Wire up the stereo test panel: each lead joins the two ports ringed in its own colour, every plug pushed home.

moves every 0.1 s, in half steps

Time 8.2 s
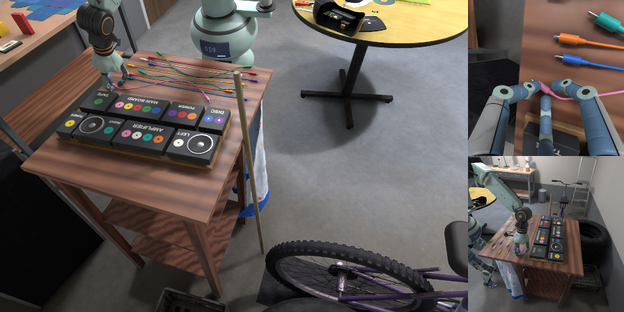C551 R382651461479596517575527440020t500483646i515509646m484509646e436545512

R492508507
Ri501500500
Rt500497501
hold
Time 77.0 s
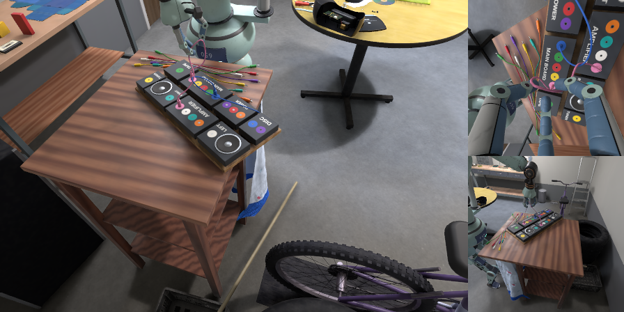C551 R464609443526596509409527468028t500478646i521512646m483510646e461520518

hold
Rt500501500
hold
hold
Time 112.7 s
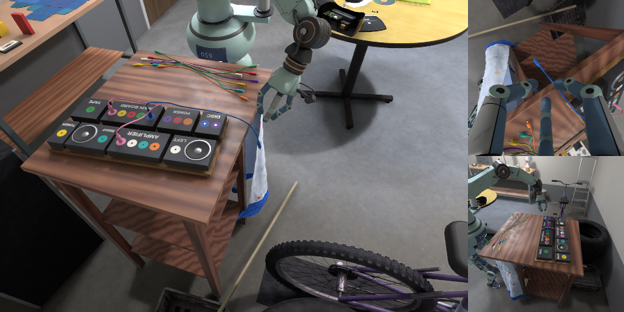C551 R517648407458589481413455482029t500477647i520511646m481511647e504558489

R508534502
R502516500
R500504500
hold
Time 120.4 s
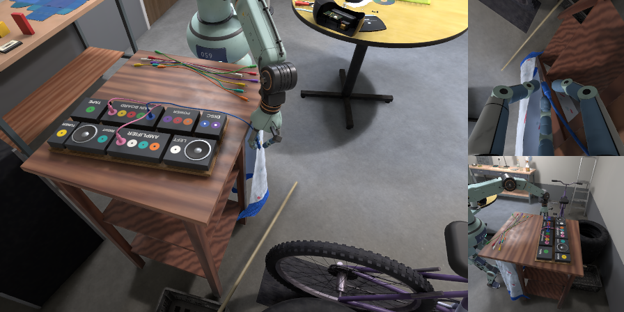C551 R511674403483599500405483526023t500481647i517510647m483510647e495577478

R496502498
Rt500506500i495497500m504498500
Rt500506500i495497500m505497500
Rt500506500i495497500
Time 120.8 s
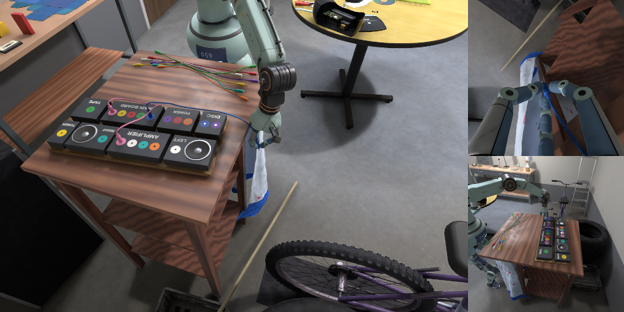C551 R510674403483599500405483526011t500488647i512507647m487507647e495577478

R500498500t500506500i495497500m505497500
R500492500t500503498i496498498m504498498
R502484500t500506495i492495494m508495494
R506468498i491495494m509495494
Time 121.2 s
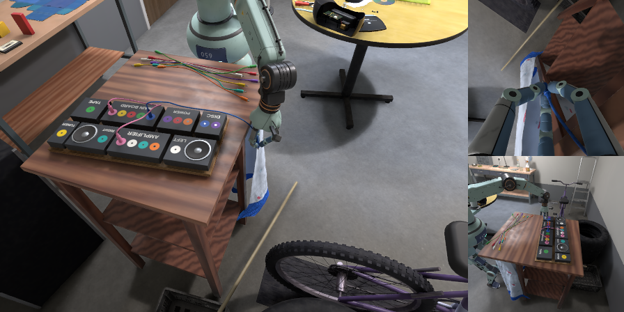C551 R510673403483598500405483526008t500490648i510506648m489507648e495576478

R510458499i492496495m508496495
R506470498t500506497
hold
R500500500
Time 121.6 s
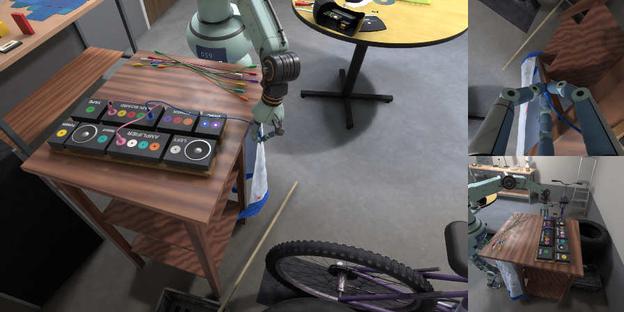C551 R512666402483599500405483526007t500490646i510505646m489506646e495574479

hold
hold
hold
hold
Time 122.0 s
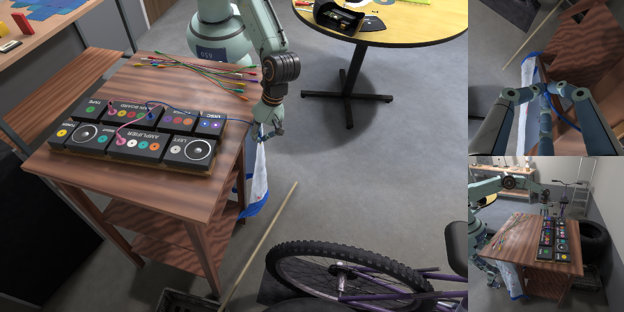C551 R512666402483598500405483526007t500490646i510505646m489506646e496574479

R498478498t500507496i490495494m509495495
R496452498t500512494i484492490m515492491
R492434500502502502500t500515492i480489487m519490488
R488426499t500515492m520490487
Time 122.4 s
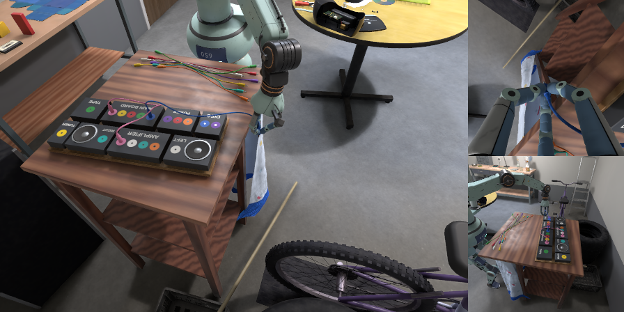C551 R510655402482598501405483526005t500491646i509505646m489506646e495570480

R478422499502502502500
R468422498502502502500m520489487
R460428496
R452434495504502502500
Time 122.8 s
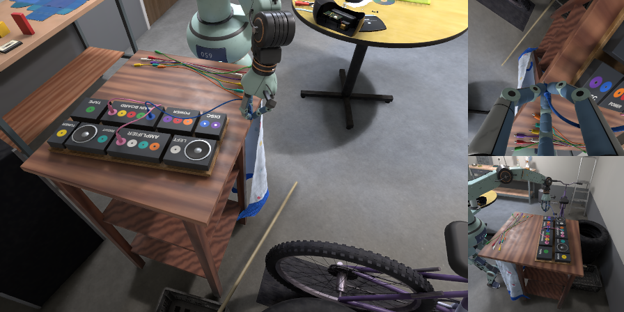C551 R503638401481598502406481527005t500491646i509505646m489506646e491563483

R442442496
R436450494502502502500
R428460494504502504500
R422470493504502504500
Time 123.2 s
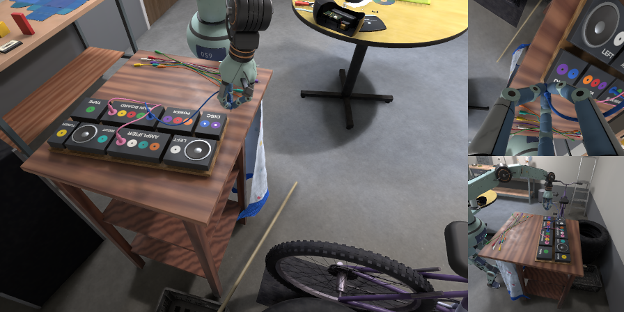C551 R488628400479598505406479528005t500491646i509505646m490506646e485559483

R420486493504502504500
R424500493504504504500
R438518494
R454530495502502502500
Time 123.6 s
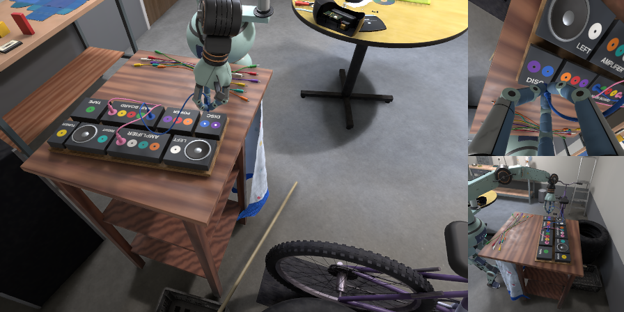C551 R473629399477597507408476530005t500491646i509505646m490506646e478560481

R470532496502502502500
R486530497502502502500
R496518500
R500506500500500502500
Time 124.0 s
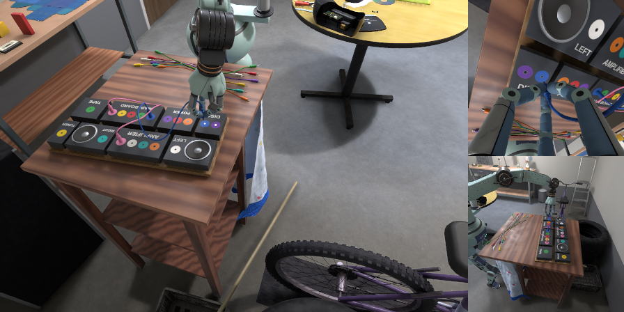C551 R470635399476597509408475531005t500491646i509505646m490506646e476563480

hold
R500500500
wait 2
R500506496496500496500
R502514494495500492500
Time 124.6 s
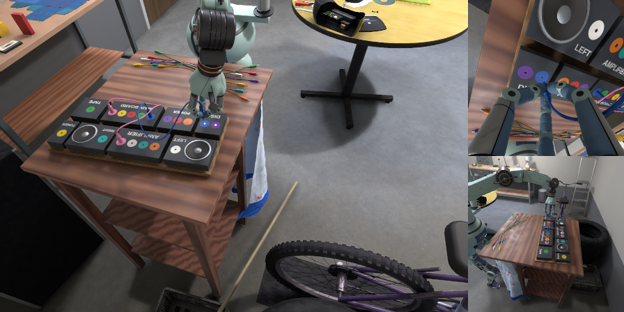C551 R470635399476597508408475531005t500491646i509505646m490506646e476563480

R502514498
R500510500
R500510502
R500512500
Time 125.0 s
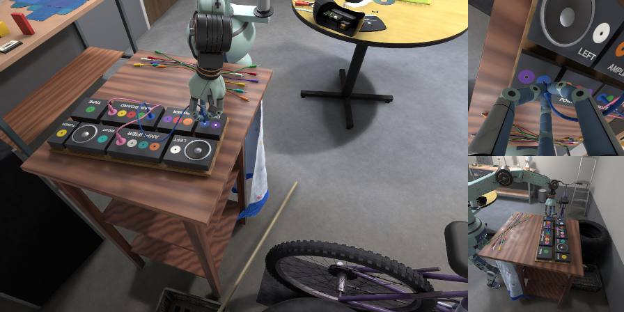C551 R470638398479598506407479531005t500491646i509505646m490506646e475562480

hold
hold
hold
R500500500500498498500
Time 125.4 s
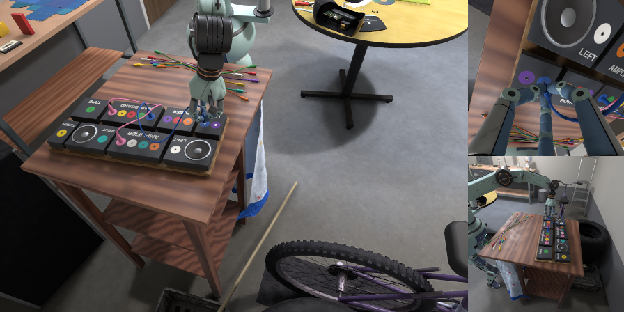C551 R470638398479598506407479531005t500491646i509505646m490506646e475562480

R500496500
R500496500
R500496500
hold
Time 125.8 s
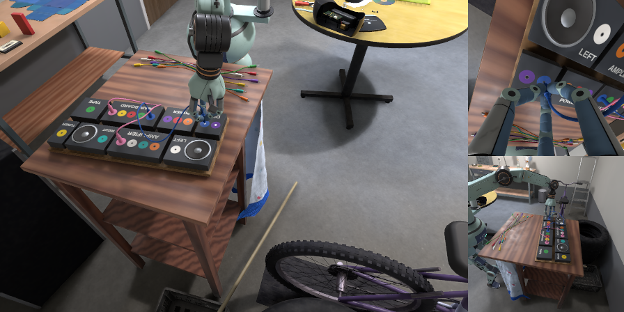C551 R470637398480598506407479530005t500491646i509505646m490506646e475562480

hold
R502500498
R502500494502502502500
R502502498
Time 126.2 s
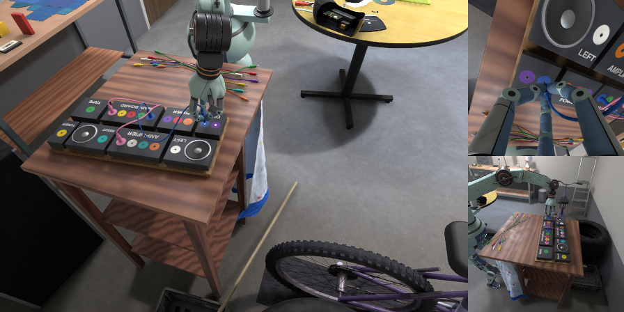C551 R471637398480598506407479531005t500491646i509505646m490506646e476564479

R500508502
R498510502
R498512500
hold
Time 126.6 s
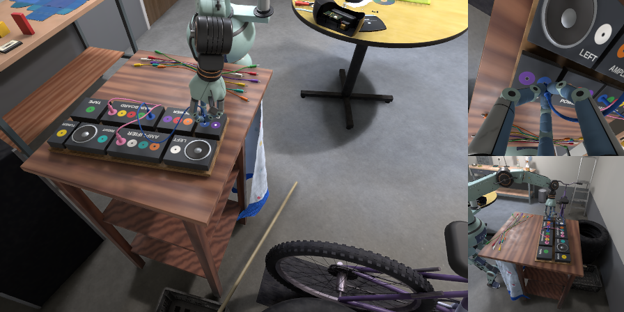C551 R470638398479598506407478531005t500491646i509505646m490506646e476564479

hold
R500504500
hold
Rt500518489i477487483m523487484
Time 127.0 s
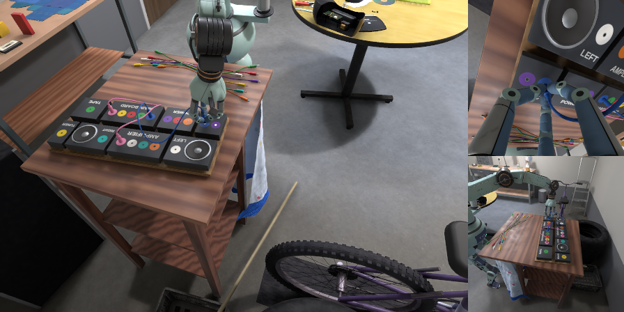C551 R471639398479598507407478531005t500491646i509505646m490506646e476564479

R500508500t500525484i469483474m530483475
R500512500498498500500t500525482i468482472m531482473
R500516500
R498518500
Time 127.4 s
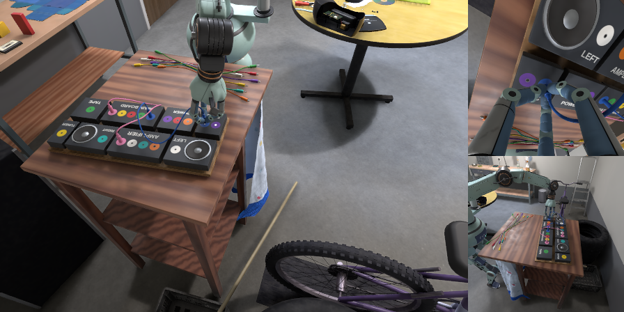C551 R471639398479598505407479530004t500493645i509505646m490506645e476563480

R498520500
R498524500
R498526500
R498522498
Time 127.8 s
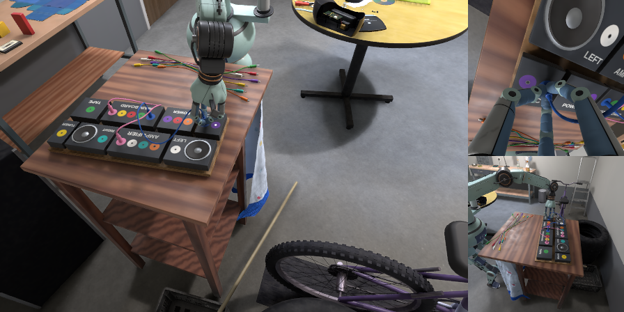C551 R471641398479598505407479530003t500494644i510503645m490507645e476564479

R496518498
Rt500518488i471489476m527488478
hold
Rt500490505i497505503m501504504
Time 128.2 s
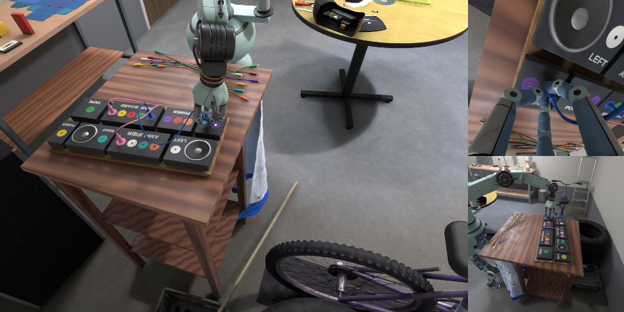C551 R472643398480598505407479530000t500498642i508498643m492500643e476564479

Rt500484505i508509503m492508503
R496506500i508509502
R502504502m493508501
Rt500489504i504507501m495508502
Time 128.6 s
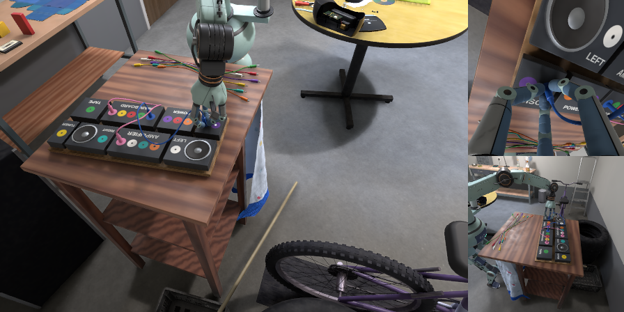C551 R471642398480598505407479531014t500489644i516506646m485506646e476564479

R504498500t500489504i501504501m498504501
R504476500500502498500t500488504m500502500
R504448502498504494500t500490504i499500500m501500500
R507422512495508490500t500499501
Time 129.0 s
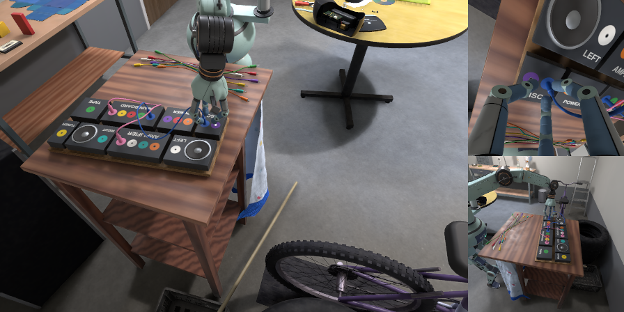C551 R472636398482598505407481532025t500477648i517510647m483510647e476561481

R515410523495508490500t500504499
R524418540496506494500
R527442548
R518468531
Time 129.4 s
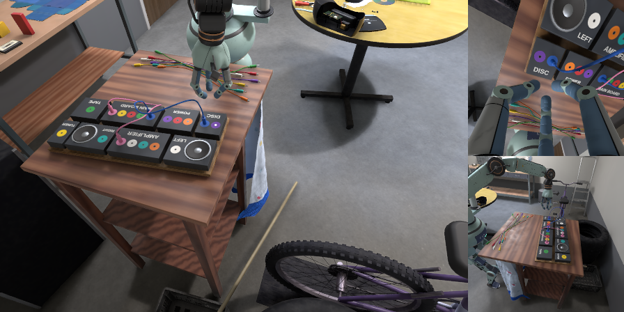C551 R477620406487599502408487536022t500481647i516509647m484510647e475546490

R507492510
hold
hold
hold
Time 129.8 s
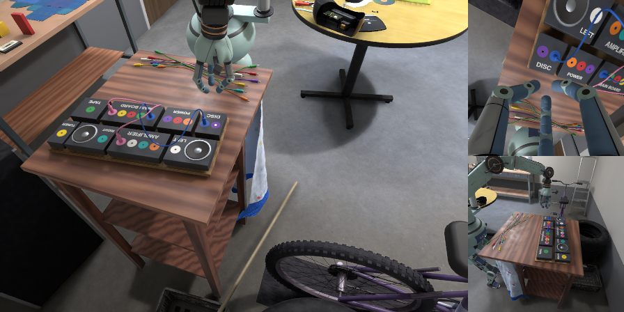C551 R478619407487599503408486536022t500481647i516509647m484510647e476544491

hold
hold
hold
hold
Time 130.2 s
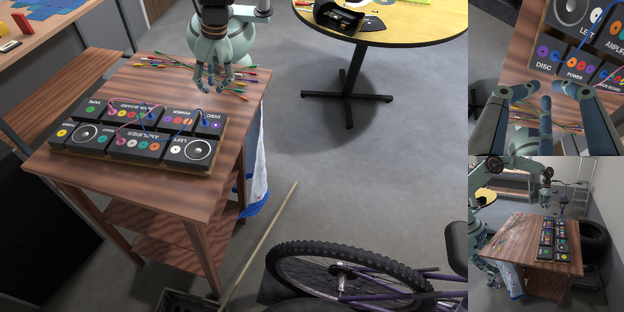C551 R478619407487599503408486536022t500481647i516509647m484510647e476545491

hold
hold
hold
R507502516495506490500
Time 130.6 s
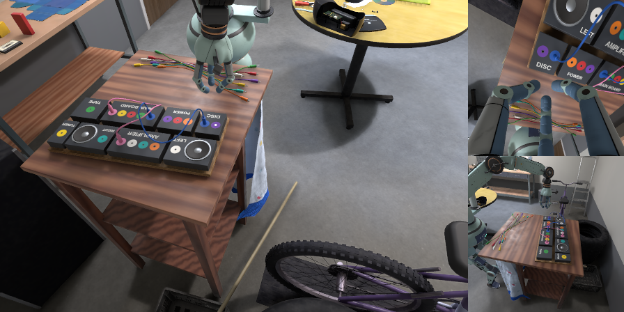C551 R478619407487599503408486536022t500481647i516509647m484510647e476545491

R516508535491512479500
R523518555491516479500
R530532568491514481500
R536540574491512481500
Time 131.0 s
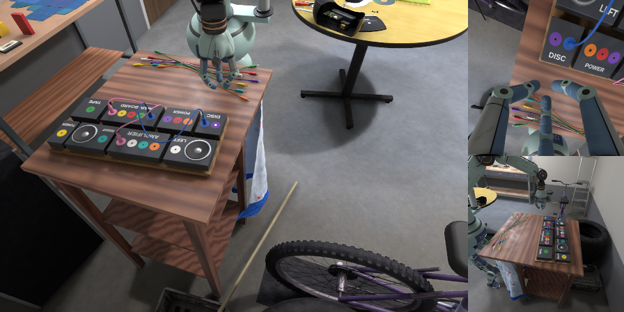C551 R483623418501600496411502546022t500481647i516509647m484510647e473532502

R536544574491512481500
R534550570493512482500
R530554564495512484500
R523552549495510486500
